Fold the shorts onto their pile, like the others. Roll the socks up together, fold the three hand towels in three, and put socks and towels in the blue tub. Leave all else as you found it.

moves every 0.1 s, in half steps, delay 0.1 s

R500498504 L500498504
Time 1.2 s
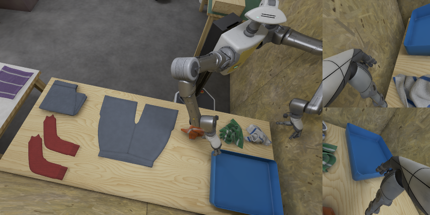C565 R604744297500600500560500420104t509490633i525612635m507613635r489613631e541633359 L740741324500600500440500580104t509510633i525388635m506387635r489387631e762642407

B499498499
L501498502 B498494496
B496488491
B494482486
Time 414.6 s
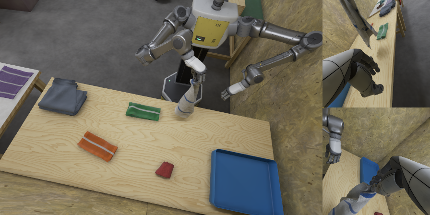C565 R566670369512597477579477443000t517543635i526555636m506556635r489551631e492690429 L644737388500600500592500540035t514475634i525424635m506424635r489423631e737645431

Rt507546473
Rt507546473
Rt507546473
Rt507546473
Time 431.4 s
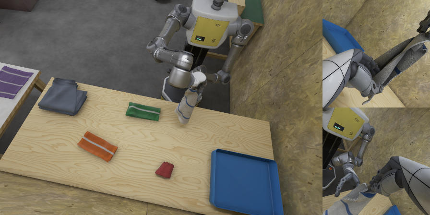C565 R564670359526597502581477555000t517544635i526555636m506556635r489551631e512661416 L565716368420515441441500580033t515474634i525424635m507424635r489424631e657756445

Rt506545473 Lt501496500i500504500m500505500r500504500
Rt506545473 L502496499499500503500r500504500
Rt506545473 L504496498t501496500i500504500m500505500r500504500
Rt506545473 L505498497t501497500i500504500m500505500r500504500
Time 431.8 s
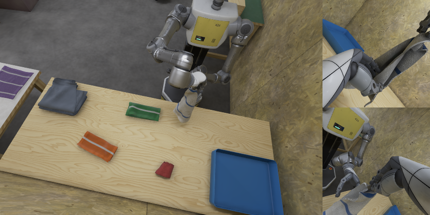C565 R564670359526597502581477555000t517544635i526555636m506556635r489551631e512661416 L565716368420514441441500580027t515471634i525427635m506428635r489427631e657756445

Rt506545473 L505498497t500497500i500504500m500505500r500504500
Rt506545473 L505498497t500497500i500504500m500505500r500504500
Rt506545473 Lt500497500i500504500m500505500r500504500
Rt506545473 L504498500t501497500i500504500m500505500r500504500
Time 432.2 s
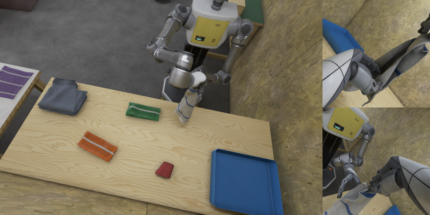C565 R564670359526597502581477555000t517544635i526555636m506556635r489551631e512661416 L566715367420514441441500580018t516467634i525432635m506434635r489432631e658756444

Rt506545473 L505498497t501497500i500504500m500505500r500504500
Rt506545473 Lt501496500i500504500m500505500r500504500
Rt506545473 L504498498i500504500m500505500r500504500
Rt506545473 L504498498t501497500i500505500m500505500r500504500
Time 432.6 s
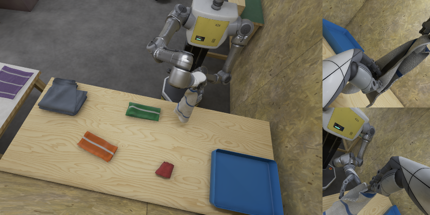C565 R564670359526597502581477555000t517544635i526555636m506556635r489551631e512661416 L567716366420514441441500580007t516463634i525437635m506441635r489437631e658756444

Rt506545473 Lt501497500i500505500m500505500r500505500
Rt506545473 Lt501497500i500505500m500505500r500505500
Rt506545473 Lt501497501i500505500m500505500r500505500
Rt506545473 Lt501496501i500505500r500505500
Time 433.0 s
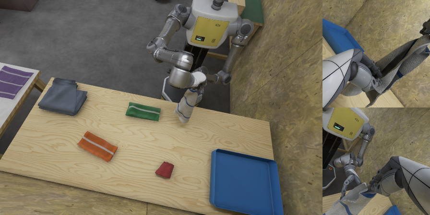C565 R564670359526597502581477555000t517544635i526555636m506556635r489551631e512661416 L567715365420514441441500580000t517460634i525442636m507446636r489443631e658756444

Rt506545473 Lt501495500i500506499r500505500
Rt506545473 Lt501493500
Rt506545473 Lt501492499
Rt506545473 Lt501489497i498506498m500503498
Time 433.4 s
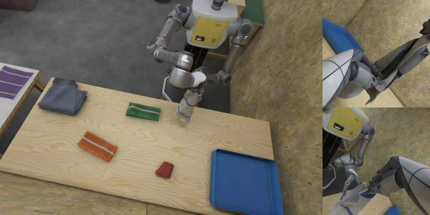C565 R564670359526597502581477555000t517544635i526555636m506556635r489551631e512661416 L567715365420514441441500580000t517458635i526447635m507448636r489448631e658756444

Rt506545473 Lt503472487i495514493m499508495
Rt506545473 Lt506458476i492523488m498513492
Rt506545473 Lt507454472i492526486m498514492
Rt506545473 Lt506457473
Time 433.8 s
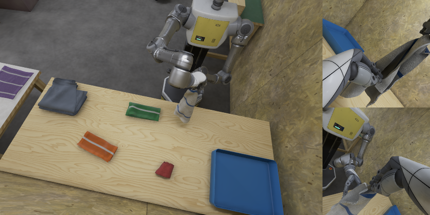C565 R564670359526597502581477555000t517544635i526555636m506556635r489551631e512661416 L567716365420514441441500580000t518453634i526446636m507449635r489449631e658756444

Rt506545473 Lt506458474
Rt506545473 L504498503500502500500t506459474i491527485
R502498504502502499500t506545473 L510498502501506497500t506459474
R503500505502506499500t506545473e493496503 L520498500502508495500t506459474
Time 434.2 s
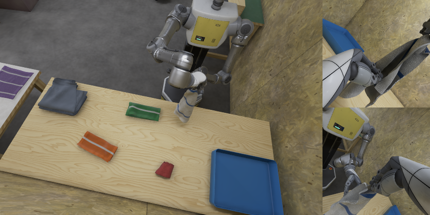C565 R564670359526597502581477555000t517544635i526555636m506556635r489551631e512661416 L567716365420514442441500581000t518451634i526446636m507453634r489449631e659756444

R503502505500512500500t506545473e481498507 L529496500503514492500t506459474
R503504507501514502500t506545473e478500510 L536496501506518489500t506460474
R504504509503514501500t506545473e480502509 L539496499506520489500t506460474
R503504507502514499500t506545473 L539494499506520489500t506460474
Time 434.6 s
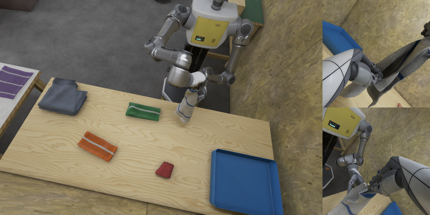C565 R564670359526597502584477548000t517544635i526555636m506556635r489551631e507661418 L572716365416520450449501586000t519450633i527445636m506453633r489449631e668755441

R501504506502512499500t506545473 L531496501505516491500t506460475
R501502506502508499500t506545473 L521496501504512494500t506460475
Rt506545473 L512496501t506460475
R502498504500502500500t506545473 Lt505460475
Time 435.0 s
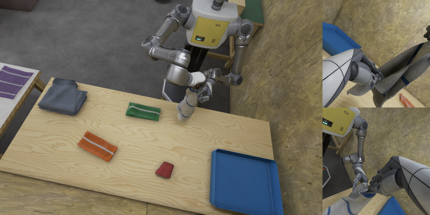C565 R565672360526597501588476541000t517544635i526555636m506556635r489551631e503663420 L578715366412527461460500592000t519449633i527445636m506454633r489449631e679751437

R501498502t506545473 L501498502500500500500t505461475
Rt506545473 Lt505461475
Rt506545473 Lt505461475
R502498504t506545473 Lt505461475
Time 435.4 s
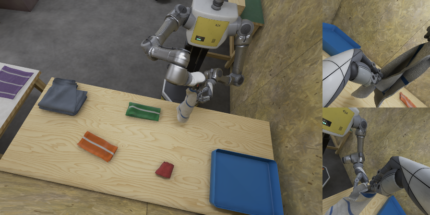C565 R565672360526597501589476540000t517544635i526555636m506556635r489551631e503663420 L578715365412527462461500592000t519449633i527445636m506454633r489449631e680750436

Rt506545473 Lt505461475
Rt506545473 Lt505461475
Rt506545473 Lt505461475
Rt506545473 Lt499505501i498500499m500491502r500496500
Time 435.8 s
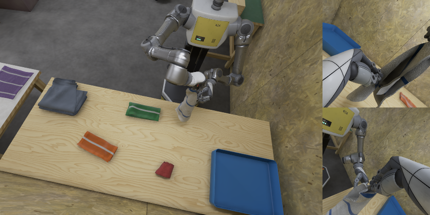C565 R565672360526597501589476540000t517544635i526555636m506556635r489551631e503663420 L578715365412527462460500592000t519449633i527445636m506454633r489449631e680750436

Rt506545473 Lt499506501i499499500
Rt506545473
Rt506545473 Lt501494497i498507498m499496502
Rt506545473 Lt501495497
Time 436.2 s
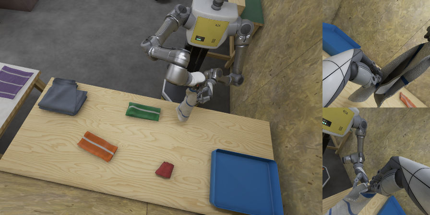C565 R565672360526597501589476540000t517544635i526555636m506556635r489551631e503663420 L578715365412527462460500592000t518451633i526442637m506451633r489445631e680750436

Rt506545473 Lt500501500i499504499m500495503
Rt506545473 Lt500501500
Rt506545473 Lt500501500m500496502
Rt506545473 Li499503499
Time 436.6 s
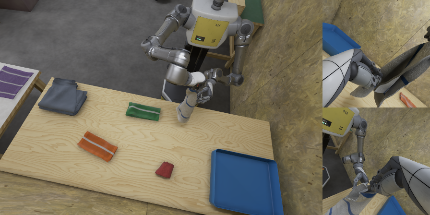C565 R565672360526597501589476540000t517544635i526555636m506556635r489551631e503663420 L578715365412527462460500592000t518452633i526443637m506449634r489445631e680750436

Rt506545473
Rt506545473
Rt506545473
Rt506545473
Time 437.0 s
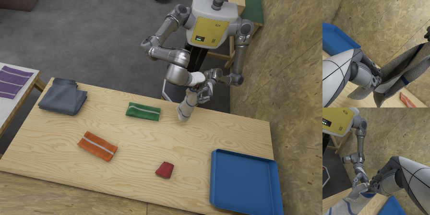C565 R565672360526597501589476540000t517544635i526555636m506556635r489551631e503663420 L578715365412527462460500592000t518454633i526444636m505446635r489445631e680750436

Rt506545473 Lm501500500
Rt506545473
Rt506545473
Rt506545473
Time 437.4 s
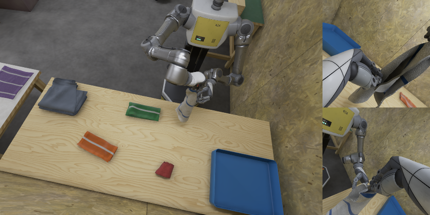C565 R565672360526597501589476540000t517544635i526555636m506556635r489551631e503663420 L578715365412527462460500592000t518454633i526444636m506446635r489445631e680750436

Rt506545473
Rt506545473
Rt506545473
Rt506545473
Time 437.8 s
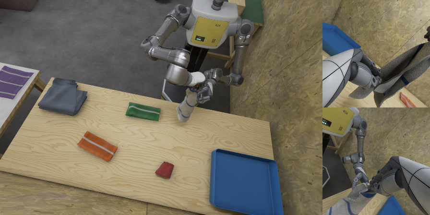C565 R565672360526597501589476540000t517544635i526555636m506556635r489551631e503663420 L578715365412527462460500592000t518454633i526444636m506446635r489445631e680750436

Rt506545473
R500498504500502500500t506545473 L504498503501502497500
R497498508500506500500t506545473 L507494501501506493500
R494498511502510499500t506545473 L510490498501510488500
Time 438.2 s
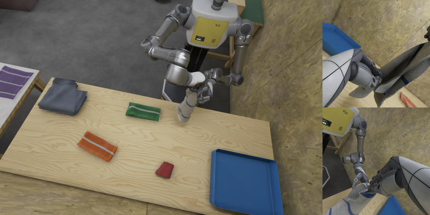C565 R565672360526597501589476539000t517544635i526555636m506556635r489551631e503663420 L579715365412528462461500592000t518454633i526444636m506446635r489445631e681750436

R489500514503512501500t506545473 L515486495502512486500e540456459
R485500516503516501500t506545473 L519484493502516481500
R486502518503518501500t506545473 L522482494503518479500
R486502518503518501500t507545473 L520480495503516479500
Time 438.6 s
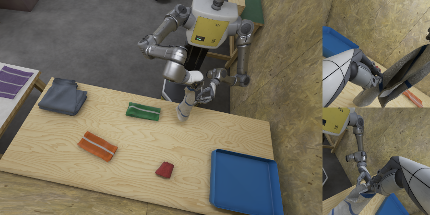C565 R562672362525597500592476531000t517544635i526555636m506556635r489551631e497665423 L581714364412538471469503595000t518454633i526444636m506446635r489445631e688742428

R488502517503516501500t507545473 L518478496503516479500
R488504517504516500500t507545473 L515480495503518479500
R488504517504518498500t506545473 L516480497503518479500
R488506517502518499500t506545473 L516480497501516479500
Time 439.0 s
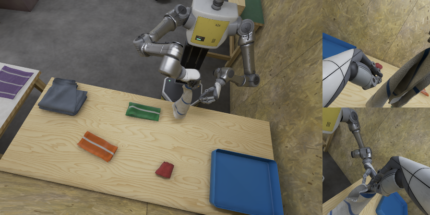C565 R559673365524597499595476518000t517544635i526555636m506556635r489551631e490667428 L585711363416552483482504598000t518454633i526444636m506446635r489445631e697729420

R488504517503516501500t506545473 L514480498501516479500
R490506516503514501500t506545473 L513478499501516478500
R491508513503514501500t506545473 L513478500499516478500e521428470
R491508513503514501500t506545473 L512480503497516479500
